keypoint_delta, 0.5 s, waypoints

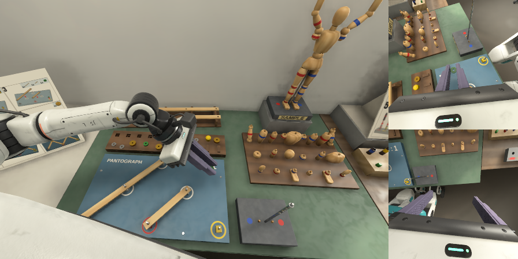R 387 264 30, 0 100 0, 96 0 -28, 128. L 51 441 226, 62 77 -14, -22 0 -98, 18. Base. Head 16 50. Camera 564, 0 76 65, 100 0 0

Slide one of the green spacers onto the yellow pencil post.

R500500500 L517515390496500497494500460 B500500500
